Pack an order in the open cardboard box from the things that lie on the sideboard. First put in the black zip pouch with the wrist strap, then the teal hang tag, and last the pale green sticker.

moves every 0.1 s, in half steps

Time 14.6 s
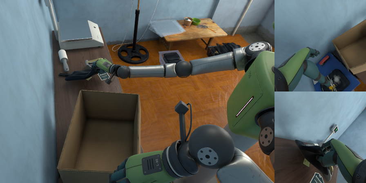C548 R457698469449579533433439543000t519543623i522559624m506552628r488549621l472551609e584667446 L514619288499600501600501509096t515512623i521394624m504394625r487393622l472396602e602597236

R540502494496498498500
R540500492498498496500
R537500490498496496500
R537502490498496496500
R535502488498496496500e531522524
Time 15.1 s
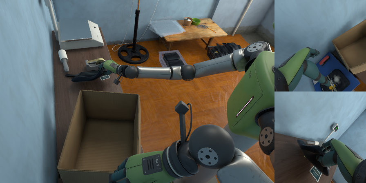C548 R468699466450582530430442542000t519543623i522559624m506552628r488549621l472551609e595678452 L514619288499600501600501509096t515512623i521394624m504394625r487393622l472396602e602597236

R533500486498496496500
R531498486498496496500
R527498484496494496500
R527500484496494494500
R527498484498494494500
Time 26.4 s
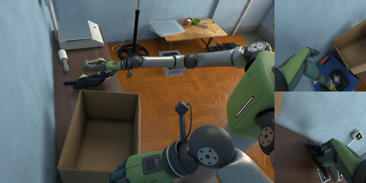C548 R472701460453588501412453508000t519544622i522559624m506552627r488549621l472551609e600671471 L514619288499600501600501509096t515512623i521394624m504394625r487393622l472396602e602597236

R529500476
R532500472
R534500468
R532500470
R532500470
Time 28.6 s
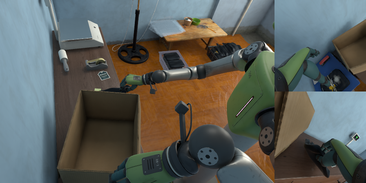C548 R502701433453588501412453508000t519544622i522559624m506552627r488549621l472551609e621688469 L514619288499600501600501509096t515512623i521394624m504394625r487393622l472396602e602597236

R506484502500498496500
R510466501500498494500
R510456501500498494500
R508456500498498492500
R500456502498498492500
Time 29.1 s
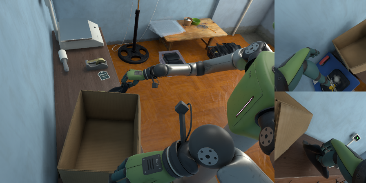C548 R504692433457590499410457506000t519543622i522559624m506552627r488549621l472551609e618685472 L514619288499600501600501509096t515512623i521394624m504394625r487393622l472396602e602597236

R490456505499498490500
R476454507499496490500e457462513
R467450510499496490500
R467444510500498492500
R470434506500500496500
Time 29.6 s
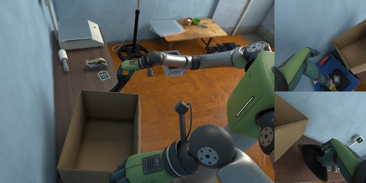C548 R498678435465594498406466504000t519543622i522559624m506552627r488549621l472551609e607675474 L514619288499600501600501509096t515512623i521394624m504394625r487393622l472396602e602597236

R476418501500500498500
R480402497
R482394495500498502500
R487392491
R493390486500498502500e456440497
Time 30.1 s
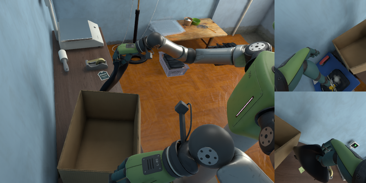C548 R493653434465594498406465503000t519543622i522559624m506552627r488549621l472551609e594663472 L514619288499600501600501509096t515512623i521394624m504394625r487393622l472396602e602596236

R497392482500496502500
R501394480498494504500
R505392476498494504500
R508396473500496504500
R510396469500496504500
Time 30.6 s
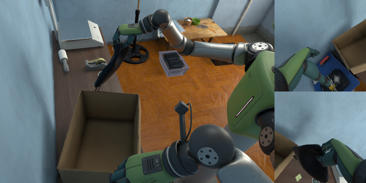C548 R494621427462592496408462499000t519543622i522559624m506552627r488549621l472551609e584646469 L514619288499600501600501509096t515512623i521394624m504394625r487393622l472396602e602596236

R510396467498494504500
R508396463498492504500
R509402455500492502500
R515406445500492502500e479416477
R522420433500492500500e490406493
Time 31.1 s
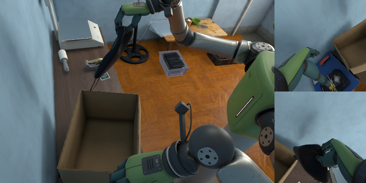C548 R498594414460592492409460492000t519543622i522559624m506552627r488549621l472551609e576627463 L514619288499600501600501509096t515512623i521394624m504394625r487393622l472396602e602596236

R528436424500490496500e493410490
R531460412500488494500e495426482
R530484402500488492500e490450467
R519516405500490492500e483484455
R503544410502492492500
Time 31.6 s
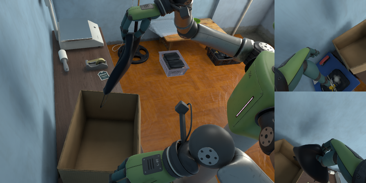C548 R505590389468594489407466483000t519543622i522559624m506552627r488549621l472551609e573610456 L514619288499600501600501509096t515512623i521394624m504394625r487393622l472396602e602596236

R482568427502494494500
R465582446
R452588467500502498500
R447590477500504500500
R443592483500504500500
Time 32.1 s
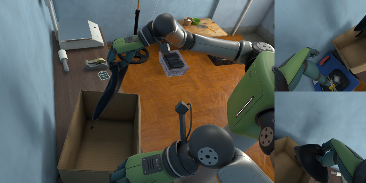C548 R493613377470595490406469483000t519543622i522559624m506552627r488549621l472551609e570621446 L514619288499600501600501509096t515512623i521394624m504394625r487393622l472396602e602597236

R443592489500504500500
R444592493500506500500
R444592493500506500500e499532484
R446592495500506500500e499512490
R448594499500506498500e500502492
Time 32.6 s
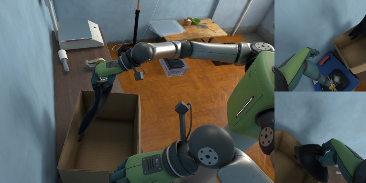C548 R477639376471595492405470488000t519543622i522559624m506552627r488549621l472551609e570630441 L514619288499600501600501509096t515512623i521394624m504394625r487393622l472396602e602597236

R450594501500506496500e497492488
R454594501500506496500e495486482
R464584502500506494500e495486478
R472578504500506492500e497490474
R480572501499504490500e496492470
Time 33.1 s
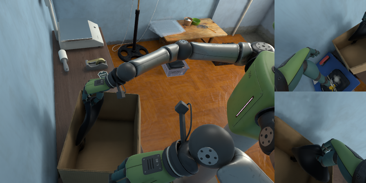C548 R468661376476597493403476492000t519543622i522559624m506552627r488549621l472551609e568628436 L514619288499600501600501509096t515512623i521394624m504394625r487393622l472396602e602596236

R488572501499504488500e498504468
R498572500499504486500e500518468
R506574502501504484500
R514570501499504482500
R524570499499504478500
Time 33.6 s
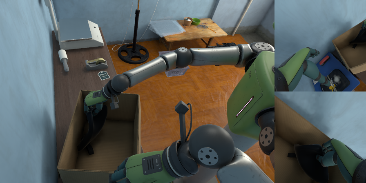C548 R469683376493599493400492496000t519543622i522559624m506552627r488549621l472551609e568632428 L514619288499600501600501509096t515512623i521394624m504394625r487393622l472396602e602597236

R532566500501504476500
R540562498499504476500
R546556499499504476500
R552554501499504474500
R556550501499504474500
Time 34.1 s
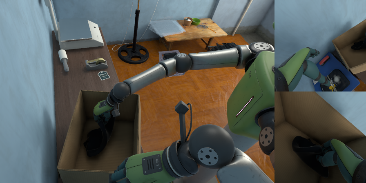C548 R482700376516598491401516500000t519543622i522559624m506552627r488549621l472551609e570640426 L514619288499600501600501509096t515512623i521394624m504394625r487393622l472396602e602597236

R556546501499504474500e505516516
R550538501499504478500
R540528500497502482500
R526516499
R508506500500500496500
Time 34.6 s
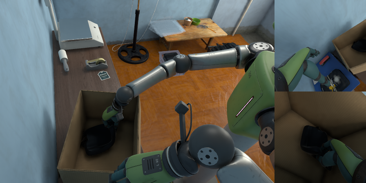C548 R493707375530595489405530501000t519544622i522559624m506552627r488549621l472551609e571644430 L514619288499600501600501509096t515512623i521394624m504394625r487393622l472396602e602597236

hold
hold
Rt500524488
R500498500t498511494i499496498m498497496r499508502l498508502
R500496500t496486501i499513501m498513499r499522502l498520502
Rt496467502i499521501m498527499r499531501l500529501
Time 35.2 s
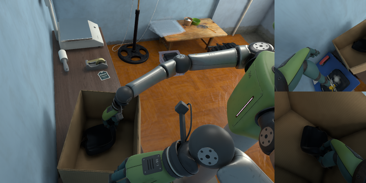C548 R493707375531595489405531502007t517539622i521564625m504558626r487563623l470564612e571644430 L514619288499600501600501509096t515512623i521394624m504394625r487393622l472396602e602597236

R500498500t496463503i500524501m500530499r501524499l501524499
R500494500t498468500m500520499r501512498
R500478500t500488499m500510499r501507499l502508498
R500456502t500499500m500503500
R502428502502500502500t500505500m500501500
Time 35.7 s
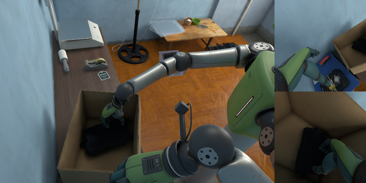C548 R493702376530595489405531502064t515505624i521584625m504584625r488583622l472585610e570641431 L514619288499600501600501509096t515512623i521394624m504394625r487393622l472396602e602597236

R502406504504500504500e491448525
R503396510504498504500l500501500e490428529
R505394514504498504500e494426528
R505394520504500506500e498436528
R506398528506500506500e502444530
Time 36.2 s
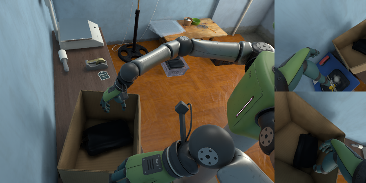C548 R494671380525597494403525502060t515509624i521584625m504585625r488584622l473587609e569625439 L514619288499600501600501509096t515512623i521394624m504394625r487393622l472396602e602597236

R505406544506502508500e506448540
R503422560507502510500
R501452582507504512500
R502486596505506512500
R500518602503508510500
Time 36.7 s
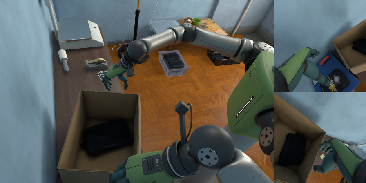C548 R495658401515599499401515508060t515509624i521584625m504585625r488584622l473587609e573616456 L514619288499600501600501509096t515512623i521394624m504394625r487393622l472396602e602597236

R498536598502508508500
R498548596502508508500
R497552592502508508500
R497556590502508508500
R497560588500508508500
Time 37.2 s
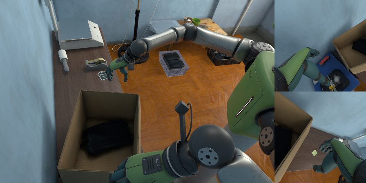C548 R494672426507600500401507516060t515509624i521584625m504585625r488584622l473587609e582625473 L514619288499600501600501509096t515512623i521394624m504394625r487393622l472396602e602597236

R497560588500508508500
R497560588502508506500
R497560586502508506500e532524534
R497562588502508506500e532524532
R497562586500508508500e532528528
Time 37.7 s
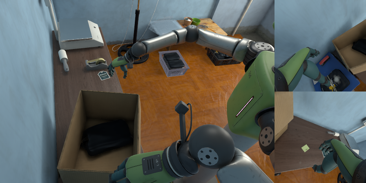C548 R493687448502600501403501522060t515509624i521584625m504585625r488584622l473587609e591633484 L514619288499600501600501509096t515512623i521394624m504394625r487393622l472396602e602597236

R499566586500508508500e529530524
R499568584502508506500e525530517
R497568580502508506500e521530511
R496572576502508506500e516532505
R498576570502506506500e512534499
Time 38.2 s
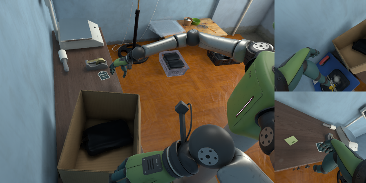C548 R492706471496600502405496530060t515509624i521584625m504585625r488584622l473587609e597641488 L514619288499600501600501509096t515512623i521394624m504394625r487393622l472396602e602597236

R499570550500504504500e506532494
R500560530500504504500e501526490
R499534512e500516492
R500510504
hold
hold
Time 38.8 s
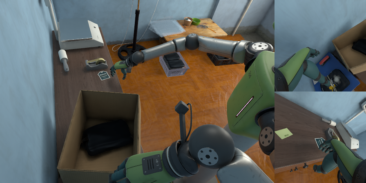C548 R492718479493600502406493532060t515509624i521584625m504585625r488584622l473587609e598647486 L514619288499600501600501509096t515512623i521394624m504394625r487393622l472396602e602597236

Rt501500500
Rt516508501i501510499m500504501r500501500
Rt543531494i502528494m500516501r499512500l499503499
Rt554555478i504543485m500541496r498527498l496511496
Rt538571460i505547474m500554484r496542488l491526486
Rt501569455m500545480r496546477l489531479
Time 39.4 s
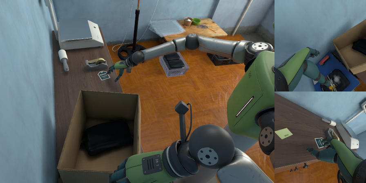C548 R492718479493600503406493532055t565546614i524619616m504613626r486604622l470594607e598647486 L514619288499600501600501509096t515512623i521394624m504394625r487393622l472396602e602597236

Rt486544469m500525484r497528483l492522482
Ri501505494m500511491r499513490l496510490
Rt491506497m500506495r499506494l499503496
R500504500m500505495l499503497
R494524502t497502500r500504496
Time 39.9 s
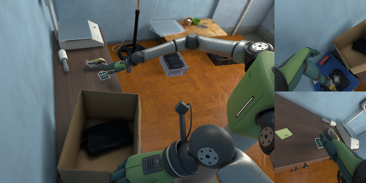C548 R491718479493600503406493532029t557603575i527643597m504651604r482643599l460622586e598647486 L514619288499600501600501509096t515512623i521394624m504394625r487393622l472396602e602597236

R490546503r500502498
R490560503l500501499
R492558502500500500500t501500500l500501498
R496550500
R500538498
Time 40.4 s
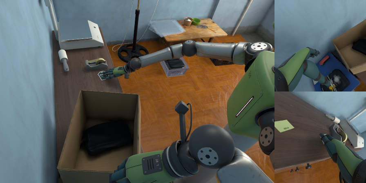C548 R489731480494600502406493532030t556604575i527643596m504653602r482645597l460623585e594654479 L514619288499600501600501509096t515512623i521394624m504394625r487393622l472396602e602597236

R510522495l500501499
R522510491500498500500t498501500m501498502
R535504486500496498500t499501500m501496505l500501499
R547504481500494496500t501500500l499501498e532492538
R553504477498494496500t501500500i499500501m501495506e536492540
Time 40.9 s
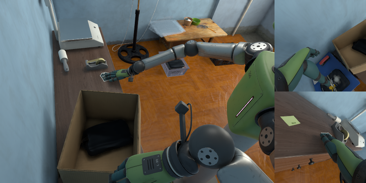C548 R496734477492600503405492530031t556604574i527644596m504657598r482645597l460623585e600655484 L514619288499600501600501509096t515512623i521394624m504394625r487393622l472396602e602597236

R555504475498494498500t499500500m501494507e538496536
R547504479498494498500m501494508l500501499
R535502486500496496500m501493508
R522488491500498494500m501493508
R510470495498498492500m501492508l500502498
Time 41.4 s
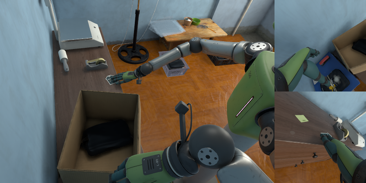C548 R506733472493600503404492526030t555604574i526643597m504653602r482645597l460623585e607654491 L514619288499600501600501509096t515512623i521394624m504394625r487393622l472396602e602597236

R502448500495500490500
R500434500498500492500m500501499
R500434500498500492500m499505496
R500444500498500492500m499505495
R498468500
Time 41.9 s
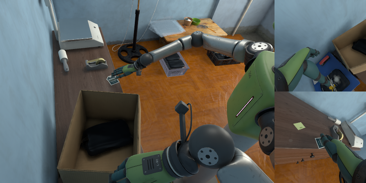C548 R506718472500600500403500526030t555604574i526643597m504653603r482645597l460624584e607646494 L514619288499600501600501509096t515512623i521394624m504394625r487393622l472396602e602597236

R500490500m500502497
Rm500503497
hold
Rm500501499
Rt511492504i499495505m500496504r500499501
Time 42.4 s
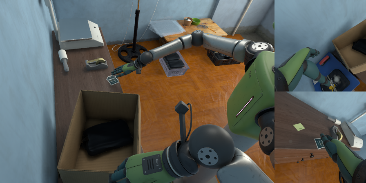C548 R506716472500600500403500525030t555604574i526643597m504654602r482645597l460624584e607645495 L514619288499600501600501509096t515512623i521394624m504394625r487393622l472396602e602597236

Rt523467520i497485515m500488511r501494506l500499501
Rt515438538i496476520m500474518r502488511l503494507
Rt481414545i496469521m500462518r504473520l508488513
Rt442413531m500465512r504473518l510487512
Rt448443514i499485507r503477512
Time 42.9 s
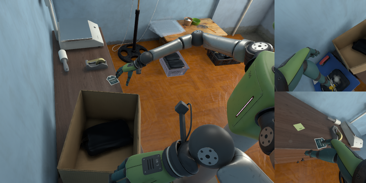C548 R506716472500600500403500525079t552519624i522612622m504614624r486621617l468612597e607645495 L514619288499600501600501509096t515512623i521394624m504394625r487393622l472396602e602597236

Rt464470499r501487505l504494505
Rt487488497r501493502l502496503
Rt493494498
hold
hold
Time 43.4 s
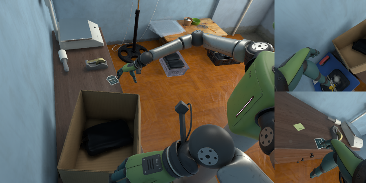C548 R506716472500600500403500525096t515487623i521605624m504606625r488607622l472605602e607645495 L514619288499600501600501509096t515512623i521394624m504394625r487393622l472396602e602597236

hold
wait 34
R492498502500498500500t500509502i500492501m500496500r500496500l500497502
R486498507t500515502i500487501m500490500r500490500l500493504e488490495
R482496507500496500500t500516501i500486501m500488500r500489500l500491505e486490493
R484496507500496498500t500512500i500488500m500488500r500489500l500491504
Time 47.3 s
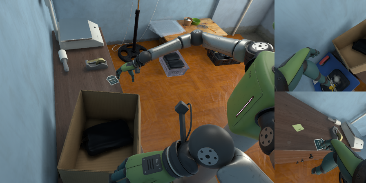C548 R504716473501600500403501523080t515501625i521593625m504598625r488598622l472599605e605644494 L514619288499600501600501509096t515512623i521394624m504394625r487393622l472396602e602597236

R484496509500496498500t500510500i500488500m500488500r500489500l501490504
R484496507t500512500i500489500m500488500r500489500l500491502
R484496505500496500500t500513500i500488500m500488500r499489500l500490501
R484496507500496500500t500511500i500490500m500488500r499489500l500488500
R484496507500496500500t500507500i500495500m500489500r500488500l500489500
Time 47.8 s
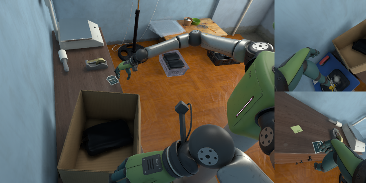C548 R500715475502600500402502520044t515518625i521575626m504579625r487581622l472582609e602644491 L514619288499600501600501509096t515512623i521394624m504394625r487393622l472396602e602597236

R484496507t500502500i500497500m500495500r500495500l500494500
R486498505500498498500t500498500m499499500r500495500l500496500
R490498505500498498500t500505499i500495499m500499499
R490498507500496500500t500501500i500499500m500498500
R486496507500496500500t500505499i500497500m500498500
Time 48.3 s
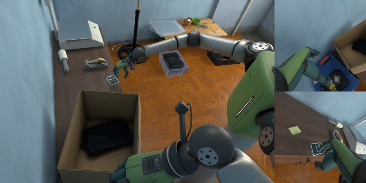C548 R497714476503600500402503518035t515521624i521570625m504573625r487573622l472575609e600644489 L514619288499600501600501509096t515512623i521394624m504394625r487393622l472396602e602597236

R484496505t500499500i500502500
R482496505500496500500
R484496507500496498500
R484496507500496498500
R484496507
